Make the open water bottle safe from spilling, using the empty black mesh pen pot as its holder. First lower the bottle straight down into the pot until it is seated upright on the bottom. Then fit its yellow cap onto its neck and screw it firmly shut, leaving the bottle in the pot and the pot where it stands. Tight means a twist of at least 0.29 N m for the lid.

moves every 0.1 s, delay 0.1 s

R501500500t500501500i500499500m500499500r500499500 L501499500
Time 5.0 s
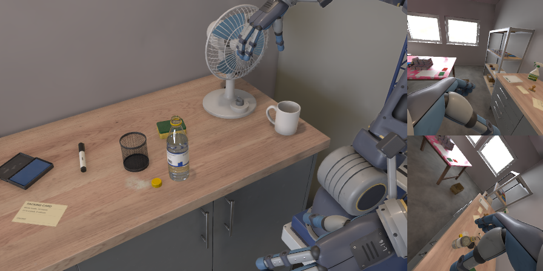C537 R536596458500600500412500453081t513490603i518589604m503590605r489590602e622570428 L528602327444561556569498572080t513510603i518411604m503411605r489410602e653567332

R500501501499501500500t500504501i500498501
R498503502498502500500t500512503i500494502m500496501
R495508504497504501500t500499500i500500501m500499500
R492513507495506501500t500497499 L500500501
R488519510493509501500
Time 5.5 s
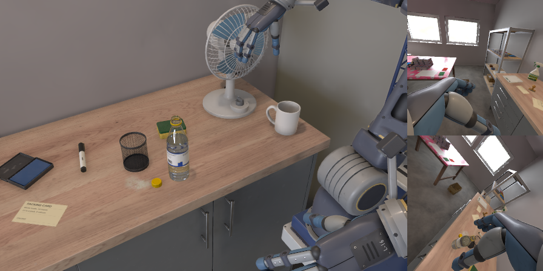C537 R534599459499600496410498457079t513495605i518586605m503587606r489589602e621570428 L528602327444561556569498572080t513510603i518411604m503411605r489410602e653567332

R485524512491512501500
R484527513489513501500
R482528513489514502500
R482528514489514502500
R483528514489514501500 L501499500
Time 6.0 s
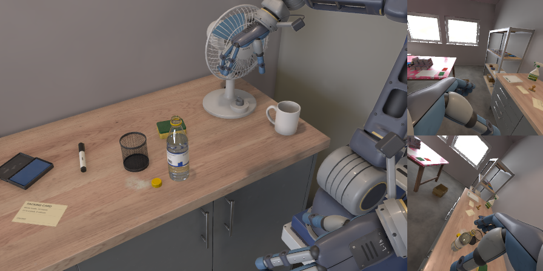C537 R525613465494597478402490481081t513491603i518586605m503588605r489589602e617569432 L527602327444561556569498572080t513510603i518411604m503411605r489410602e653567332

R482529514489514501500
R482529513489514502500
R483529513489514502500
R483529514489515502500
R482528514489515502500
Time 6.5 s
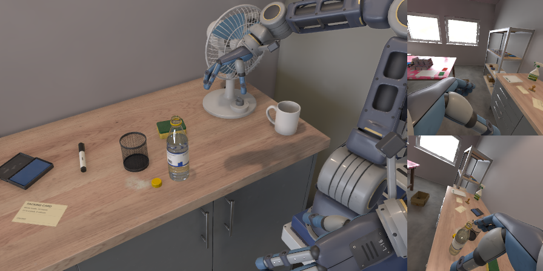C537 R514629472483590460402486511081t513491603i518586605m503588605r489589602e612572443 L527602327444561556569498572080t513510603i518411604m503411605r489410602e653567332

R483529513489514501500
R483529513489514501500
R483529513489514502500
R483528512489514502500e491515523
R483528511490514501500e488513521
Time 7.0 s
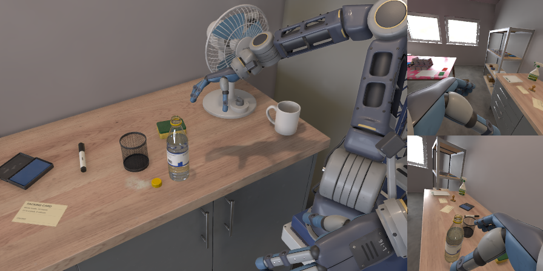C537 R504646479468579448409489540081t513491603i518586605m503588605r489589602e608580457 L527602327444561556569498572080t513510603i518411604m503411605r489410602e653567332

R483528507490514501500e491516521
R483527501489514501500
R485522496490512501500
R489517493493510501500
R492512493495508501500
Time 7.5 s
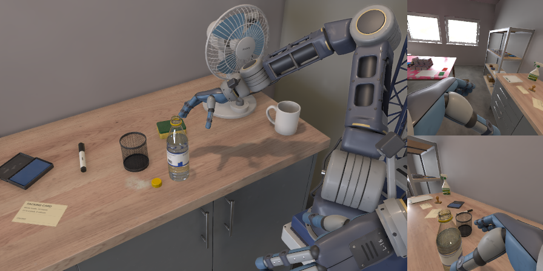C537 R494660480453567443422498562081t513491603i518586605m503588605r489589602e604589469 L527602327444561556569498572080t513510603i518411604m503411605r489410602e653567332

R495507495496505501500
R498503497
hold
hold
hold
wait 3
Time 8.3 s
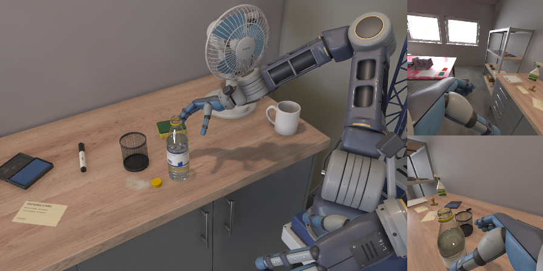C537 R492663478449564443426500567081t513491603i518586605m503588605r489589602e605595474 L527602327444561556569498572080t513510603i518411604m503411605r489410602e653567332

hold
R499500498
R496503494
R491507489
R487510485t500502501i500499500m500498500r500497500
R486511484
R487510485t500504501i500498500m500496500r500495500
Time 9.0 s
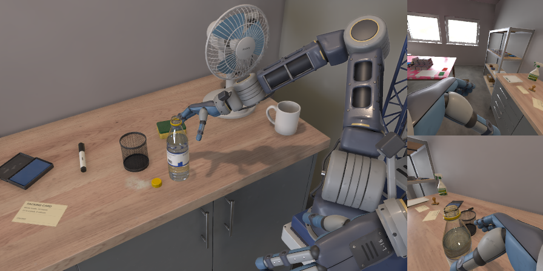C537 R488666473449564443426500567081t513491604i518585605m503588605r489588602e603599478 L527602327444561556569498572080t513510603i518411604m503411605r489410602e653567332

R490508488t500508502i500501500m500499500r500497500
R494505492t500503500i500502499m500497500
R498502496t500506501i500502499
Rt500514501i500495501m500495500
R501499500t500501500i500501500m500499500
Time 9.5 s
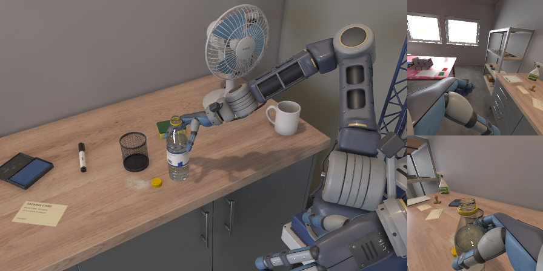C537 R483670468449564443426500567071t513499605i518582606m503583605r490584602e600606482 L527602327444561556569498572080t513510603i518411604m503411605r489410602e653567332

Rt500499499i500498499m500495500r500495500
Rt500492499i500500499m500495500
Rt500494499i500499499r500495500
Ri500497499m500495500r500495500
Rm499500500r500495500
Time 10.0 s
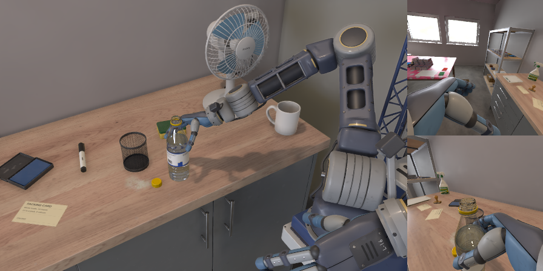C537 R483670468449564443426500567069t512498605i518580606m503578605r490579602e600606482 L527602327444561556569498572080t513510603i518411604m503411605r489410602e653567332

Ri500495500m500501500r500495500
Ri500494500m500501500r500495500
Ri500494500r500495500
Rt500506501i500497500m500498500r500498500
Rt501515502i500494501m500496500
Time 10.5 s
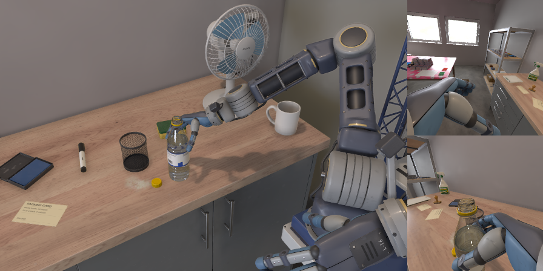C537 R483670468449564443426500567067t512496605i518573605m503578605r490571602e600606482 L527602327444561556569498572080t513510603i518411604m503411605r489410602e653567332

Rt501524501i500489500m500493500
Rt501523500i500487500
Rt500521499i499485499m500494500r500497500
Rm500493499
Rr500495500
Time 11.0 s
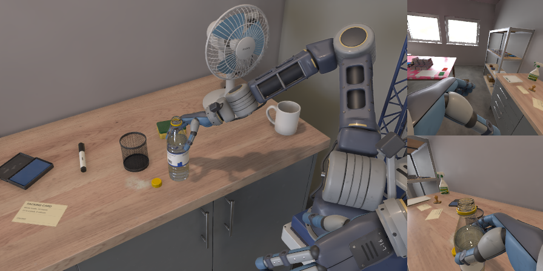C537 R483670468449564443426500567056t513505606i518572606m503574605r490571602e600606482 L527602327444561556569498572080t513510603i518411604m503411605r489410602e653567332

Rt501519498i500485498
Rr500495499
hold
Rt501521498
R501498500
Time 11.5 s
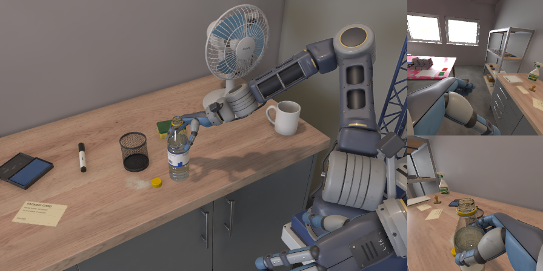C537 R483670468449564443426500567055t513504605i518570605m503572605r489568602e600606482 L527602327444561556569498572080t513510603i518411604m503411605r489410602e653567332

R501495500
R500491500
R500484500
R501480500
R502481501
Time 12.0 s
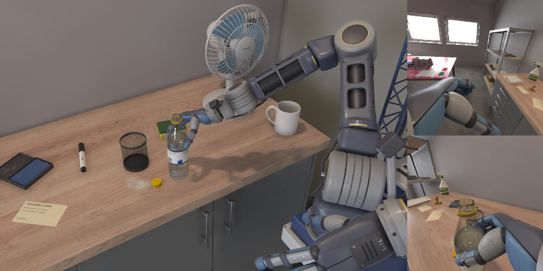C537 R483665468449564443426500567054t512504605i518570605m503572605r489568602e599599478 L527602327444561556569498572080t513510603i518411604m503411605r489410602e653567332

R501486501
R501493500
R501497500
hold
hold
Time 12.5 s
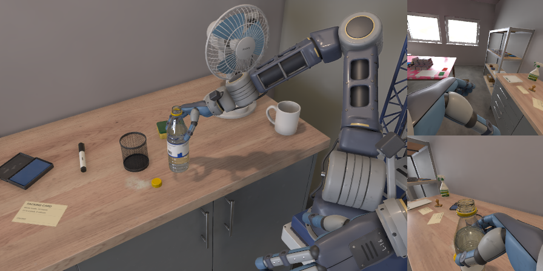C537 R483661468449564443426500567054t512504605i518570605m503572605r489568602e599596476 L527602327444561556569498572080t513510603i518411604m503411605r489410602e653567332

hold
R501494500e501496501 L501495500e500495500
R501486500e501488500 L501487500e500487500
R501479500e500480499 L501480500e500481500
R501474501e500474496 L502475500e501480501
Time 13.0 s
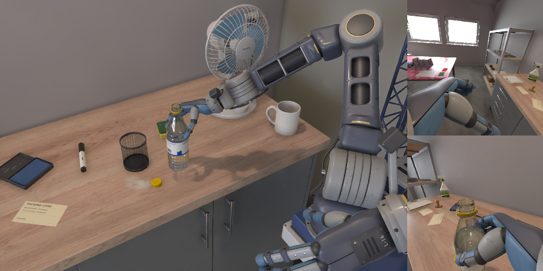C537 R483657468449564443426500567054t512504605i518570605m503572605r489568602e599591476 L527598327444561556569498572080t513510603i518411604m503411605r489410602e653562332

R501474501e500474496 L502475500e501480501
R502477500e500478498 L501478500e500480500
R502479500e501480500 L501480500e500480500
R501479500t503522499i499488499e500480500 L501480500e500480500
R501482500e500483502 L501483500e500480499
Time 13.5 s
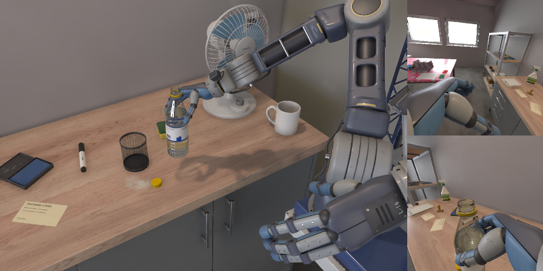C537 R483644468449564443426500567054t512504605i518570605m503572605r489568602e599578475 L527585327444561556569498572080t513510603i518411604m503411605r489410602e653551332

R501489500e500491505 L501490500e500484498
Re500498503
hold
hold
hold
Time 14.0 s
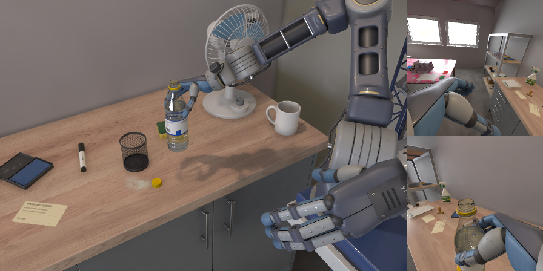C537 R483641468449564443426500567054t512504605i517570605m503572605r489568602e600577477 L527582327444561556569498572080t513510603i518411604m503411605r489410602e653547332

R501498501
R498496502
R494494503500501500500
R484496506
R474498510500501500500
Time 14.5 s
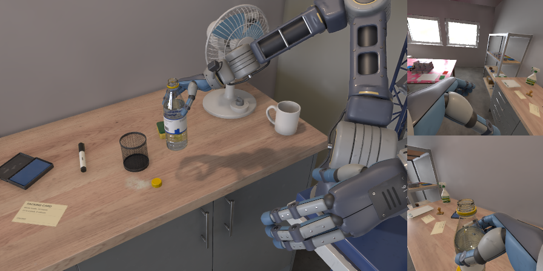C537 R481640469448564443426500567054t512504605i517570605m503572605r489568602e598575476 L527582327444561556569498572080t513510603i518411604m503411605r489410602e653547332

R467499514
R464500515500501500500
R463500515500502500500
R463499515500502501500t501521498r501497500
R466499514
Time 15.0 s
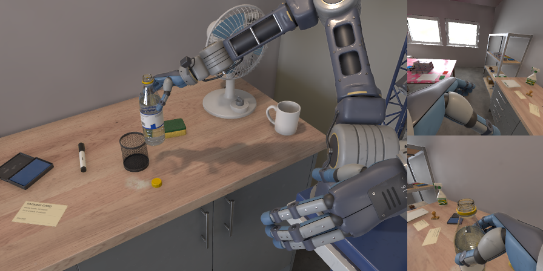C537 R461641477447564444428500569054t513504605i517570605m503572605r489568602e574575477 L527582327444561556569498572080t513510603i518411604m503411605r489410602e653547332

R471499512500502500500
R480498509
R489499506
R496498503
R500498500
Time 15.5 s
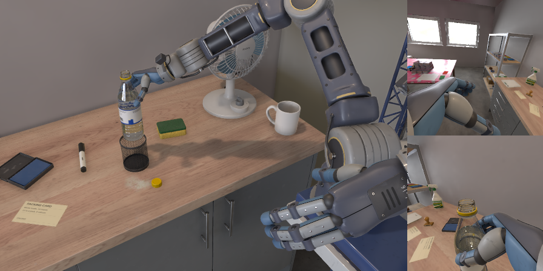C537 R448641482446564445429500570054t512504605i517570605m503572605r490568602e563575475 L527582327444561556569498572080t513510603i518411604m503411605r489410602e653547332

R501498500
hold
hold
R501501502501500500500
R501506503501500499500
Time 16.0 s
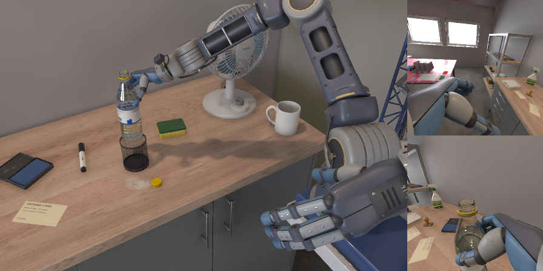C537 R448641482446564445429500570054t512504605i517570605m503572605r490568602e563575474 L527582327444561556569498572080t513510603i518411604m503411605r489410602e653547332

R501513502
R501519501
R501522501
R501523500
R502524500
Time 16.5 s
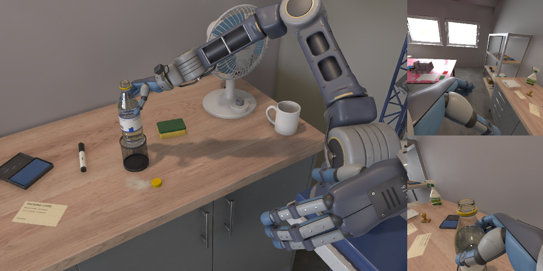C537 R448650483447565446429500570054t512504605i517570605m503572605r490569602e563583480 L527582327444561556569498572080t513510603i518411604m503411605r489410602e653547332

R502524501
R501522500
R501521500
R502517500
R502512501
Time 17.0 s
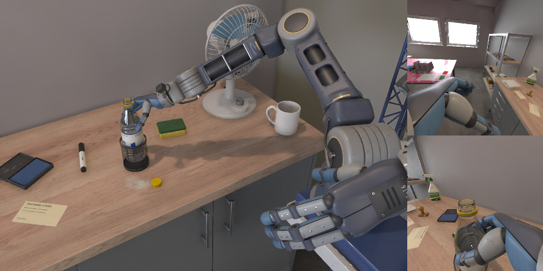C537 R448664483447565446429500570054t512504605i517570605m503572605r490568602e565599488 L527582327444561556569498572080t513510603i518411604m503411605r489410602e653547332

R501508500
R501505500
R501502500
hold
hold
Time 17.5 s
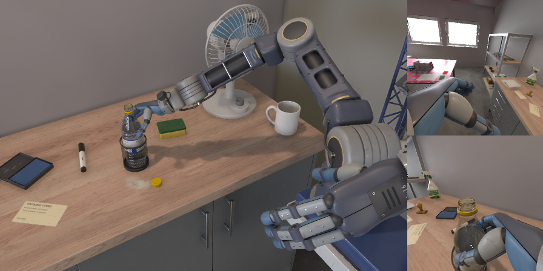C537 R448669483447565446429500570054t513504605i517570605m503572605r490568602e565604490 L527582327444561556569498572080t513510603i518411604m503411605r489410602e653547332

R501498500
hold
hold
hold
hold
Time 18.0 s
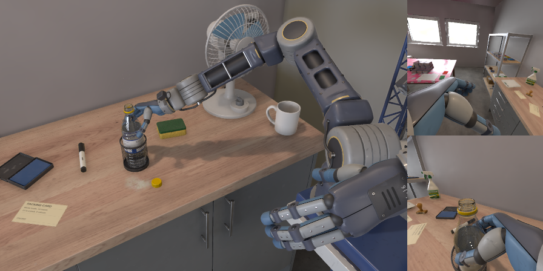C537 R448669483447565446429500570054t513504605i517570605m503572605r490568602e565604489 L527582327444561556569498572080t513510603i518411604m503411605r489410602e653547332

hold
hold
hold
Rt500520499i501488499r499497500
R501499500t500510500i500494500m500498500r500498500
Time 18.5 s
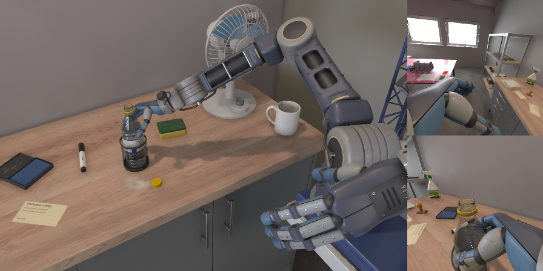C537 R448669483447565446429500570054t513504605i517570605m503572605r490568602e565604489 L527582327444561556569498572080t513510603i518411604m503411605r489410602e653547332

Rt500499500i499500500m500501500r501500500
Rt500498500i499503500m500503500r501503500
Rt500496500i500504500m500504500r500505500
Ri500504500m500504500r500505500
Rm500503500
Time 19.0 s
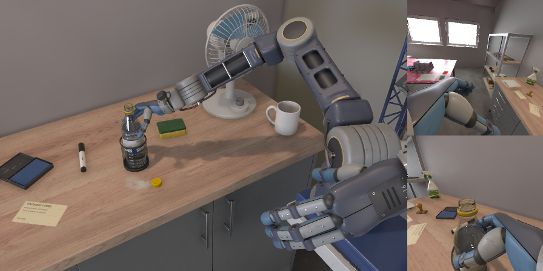C537 R448669483447565446429500570061t512501605i517573605m503575605r490571602e565604489 L527582327444561556569498572080t513510603i518411604m503411605r489410602e653547332

Ri500506500m500504500r500508500
hold
R503499502t500491498i501510499m500512500r500511500
R506499505i501508499r500508500
R512496511i501507499r500507500
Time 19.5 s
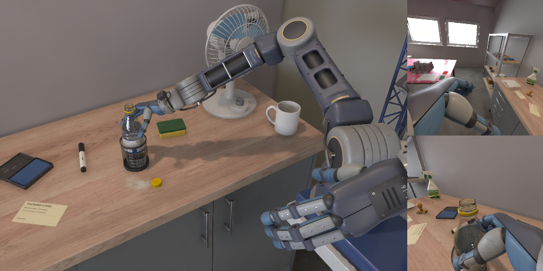C537 R448669483447565446429500570072t513497605i517582605m503582605r490582602e565604489 L527582327444561556569498572080t513510603i518411604m503411605r489410602e653547332

R519491517r500505500
R523489521i500502500
R523488523t500499500m501500500
R519490519
R513493512
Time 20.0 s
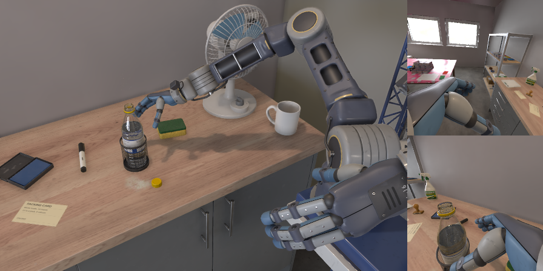C537 R459664494447565446429500570081t512489603i518589604m503590605r490590602e573594487 L527582327444561556569498572080t513510603i518411604m503411605r489410602e653547332

R507497506
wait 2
R501499500
hold
Ri501501500r500491501
Rm501500500r500469496
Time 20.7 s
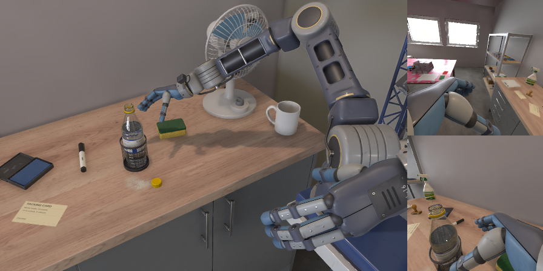C537 R461663496447565446429500570081t512489603i518589604m504590605r490590602e573593487 L527582327444561556569498572080t513510603i518411604m503411605r489410602e653547332

Ri502500500r501449476
Rm501500500r502455455
Ri501500500m501500500r502476459
Rr501495476
hold
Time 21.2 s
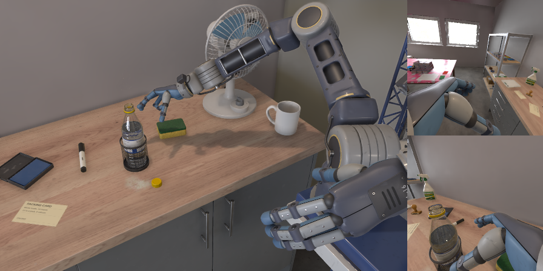C537 R461663496447565446429500570081t512490603i520589604m505590605r492534560e573593487 L527582327444561556569498572080t513510603i518411604m503411605r489410602e653547332

Rt500501500i500499500m500499500
R502500499501499500500t500512501i500486501m500488500r500500499
R504501498502498499500t500512501i500485501
R508503495504497498500t500514501i500487500m500488500
R513505491506495497500t500511500i500496500m500489500
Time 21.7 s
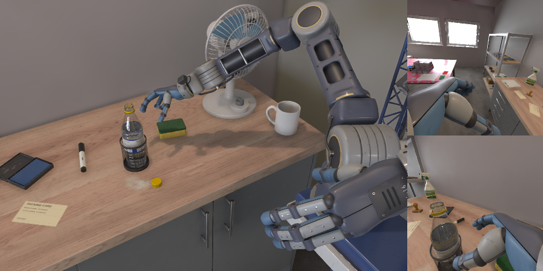C537 R462664495449567446427499569065t513500604i520576605m505579605r492534556e573593487 L527582327444561556569498572080t513510603i518411604m503411605r489410602e653547332

R518507488509493495500t500506500i500495500m500495500
R521509485511491494500t500504500m500495500
R520510481512489493500t500504500i500497500m500499500
R518510478513489493500t501512499i500495500m500495499r500500498
R514508474513488494500t500505500i500497500m500497500r500500499
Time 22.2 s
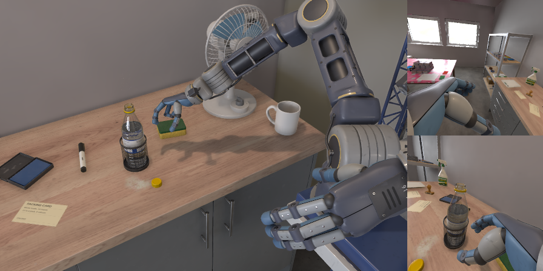C537 R472669487465582454417496556048t513510605i520569605m505571605r492534555e576587484 L527582327444561556569498572080t513510603i518411604m503411605r489410602e653547332

R511506472512488495500t500497500i500501500m500499500r500500501
R506505468512488495500r500500501
R501503464512487495500
R497503462512486496500
R494503463512486496500
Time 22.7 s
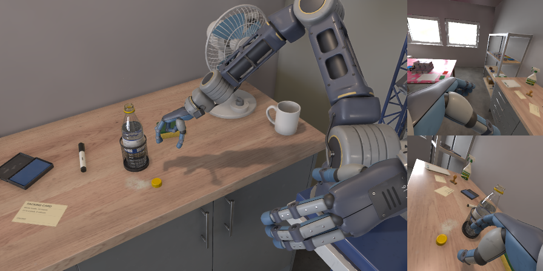C537 R476673470483594469406494533047t513510605i520569605m505569605r492534555e571579479 L527582327444561556569498572080t513510603i518411604m503411605r489410602e653547332

R492506469512487496500
R490511476511487497500
R489516483511486497500
R488520491512486497500
R488520498510488497500
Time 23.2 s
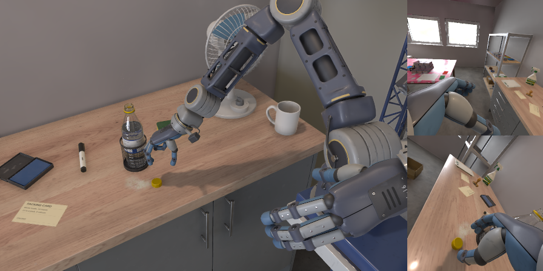C537 R470680457495599488400496505048t513509604i520570605m505569605r492534555e555575472 L527582327444561556569498572080t513510603i518411604m503411605r489410602e653547332

R490519502508491497500
R493515504506493498500
R496509504504496499500
R498504502502498500500
R500501500
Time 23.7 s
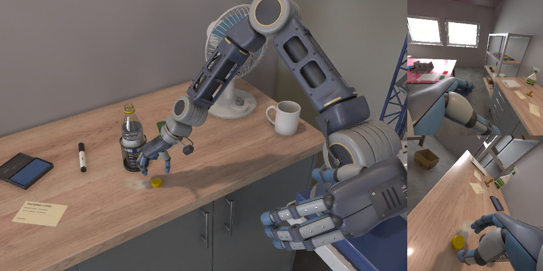C537 R466688458500600500400500491048t513509604i520570605m505569605r492534555e544579469 L527582327444561556569498572080t513510603i518411604m503411605r489410602e653547332

hold
hold
R501502500
R501506500
R501512501
R500515501
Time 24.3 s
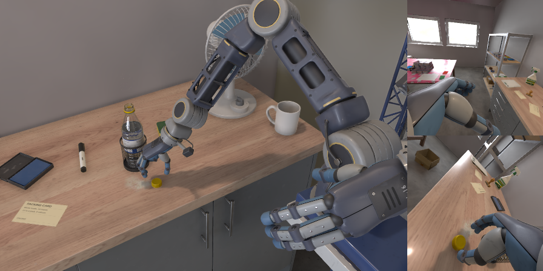C537 R466690458500600500400500491048t513509604i520570605m505569605r492534555e543581470 L527582327444561556569498572080t513510603i518411604m503411605r489410602e653547332

R500515500
R501512499t500501500e499514508
R501509500t500506500i500498500m500498500r500500499
R501507500t500503500i500497500m500497500r500500501
R501503500t500504500i500498500m500498500r500500499
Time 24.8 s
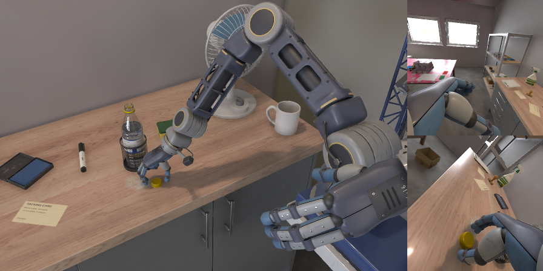C537 R466698458500600500400500491046t513511605i520569605m505569605r492534555e542588474 L527582327444561556569498572080t513510603i518411604m503411605r489410602e653547332

Rt500499500m500500501r500500501
Rt500505500i500498500m500498500r500500499
Rt500504500i500495500m500495500r500500501
Rt500504500i500495500
Rt500504500i500495500m500495500
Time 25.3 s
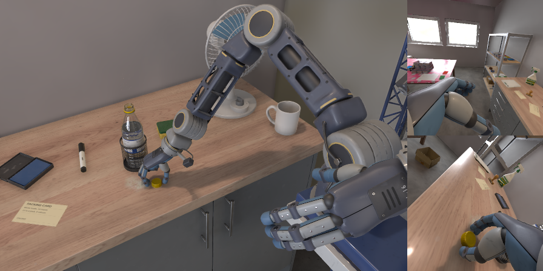C537 R466699458500600500400500491034t513517605i520563605m505563605r492534556e542589474 L527582327444561556569498572080t513510603i518411604m503411605r489410602e653547332

Rt500504500i500495500m500495500
Rt500504500i500495500m500495500
Rt500504500i500495500m500495500
Rt500500499i500499500m500499500
Rt500505499i500498499m500499499r500500499
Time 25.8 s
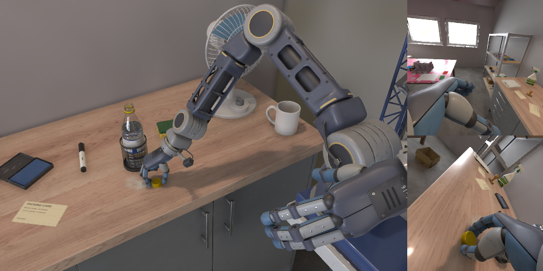C537 R466699458500600500400500491027t513519605i520559606m505558606r492534556e542589474 L527582327444561556569498572080t513510603i518411604m503411605r489410602e653547332

Rt501510498i500496499m500497499r500500497
hold
Rm500496499
Ri499495499r500500498
Rm500495498r500500498
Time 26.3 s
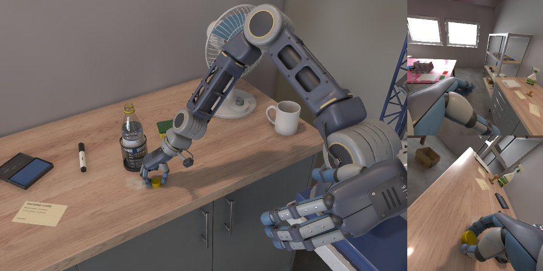C537 R466699458500600500400500491026t513520604i521559606m505558605r492534553e542589474 L527582327444561556569498572080t513510603i518411604m503411605r489410602e653547332

Rr500500498
L501500501
R501494500m500496499r500500498 L500501504
R502487500 L498503509499501500500
R503477498 L494506518499503501500
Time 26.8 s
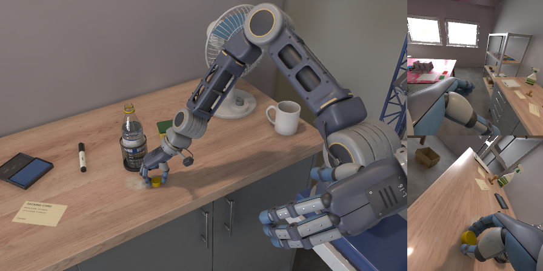C537 R466697458500600500400500491025t513520605i520559605m505558605r492534550e542588474 L527582329444561556569498572080t513510603i518411604m503411605r489410602e653547332

R504467496r500501498 L490509526498504501500
R506457494500498500500 L487513534498505501500
R507451493500496500500 L484516540498506501500
R503452498500491500500 L483517543497507501500
R498456503499485500500r500501499 L482517544497507502500
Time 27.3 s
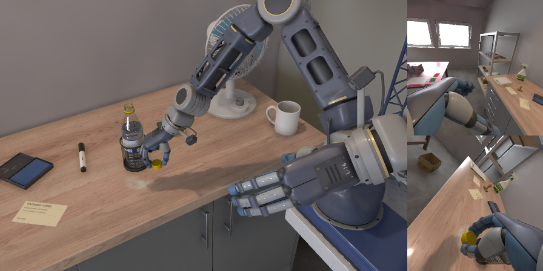C537 R468676456500600500401500486025t513520605i520559605m505558605r492535548e547571464 L520589346448563558576502565080t513510603i518411604m503411605r489410602e645544334

R496459506500482500500 L481518545497506502500
R496462507500482500500e509492496 L481518544498506501500
R496464508500482500500e510499505 L481518543498507501500
R496464508500482500500e510504510 L481519543498507501500
R495465508500482500500e507509513 L480519543499506501500
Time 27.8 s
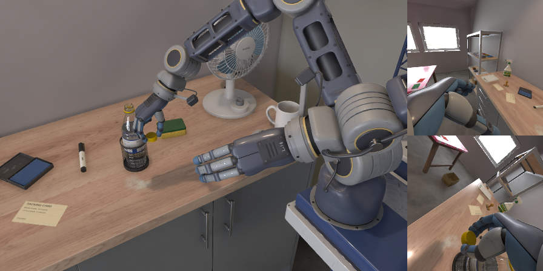C537 R465655459500600500411500454025t513520605i520559605m505558605r492536547e553563459 L509600371455565561583506555080t513510603i518411604m503411605r489410602e626539340

R494467509499482500500e501511513 L479519542500506501500
R492472513499481500500e493514512 L479520541500506501500
R489479517500481500500e486522515 L478520541501506501500
R485487521500482500500e479533518 L477521540501506501500
R482494525500482500500 L477521540501507501500
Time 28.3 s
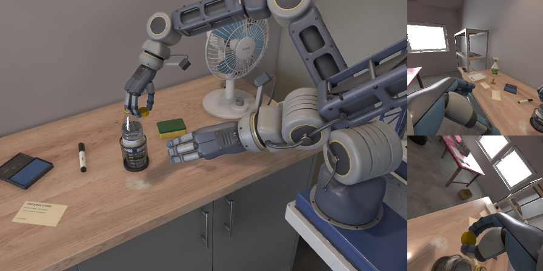C537 R460640467500600500433500426025t513520605i520559605m505558605r492536547e552571467 L496612394461564566589508545080t513510603i518411604m503411605r489410602e603539349

R481498527500482500500 L477521538502506501500
R482499527500483500500 L477521537502505500500
R485501524500486500500 L477522537502506500500
R488502519500489500500 L476522536503506500500
R493505511500493500500 L475523536503506500500
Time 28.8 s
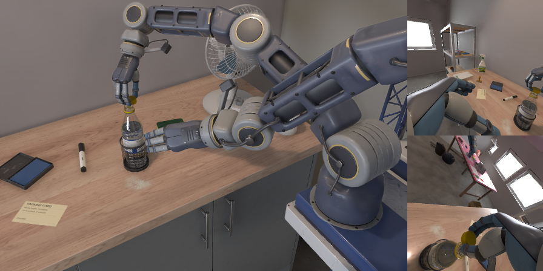C537 R449640480500600499459500409025t513520605i520559605m505558605r492536547e532593470 L483625416469562572594506534080t513510603i518411604m503411605r489410602e579547359

R498507505 L474524536504506500500
R501504503 L474524536504505500500
R502500500501500500500 L474523535504505500500
L474523535504506500500
R501498500 L474524534504506500500
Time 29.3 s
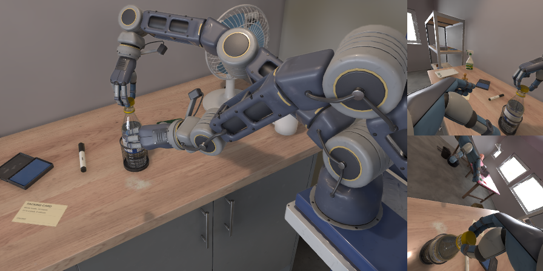C537 R448643482500600500463500407025t513520605i520559605m505558605r492536547e524601467 L466640439479556580597503523080t513510603i518411604m503411605r489410602e553567368

L474524535504505500500
L474524535504505500500
R502498499 L476525536504506499500
L478525535504506499500
L485522530504504500500
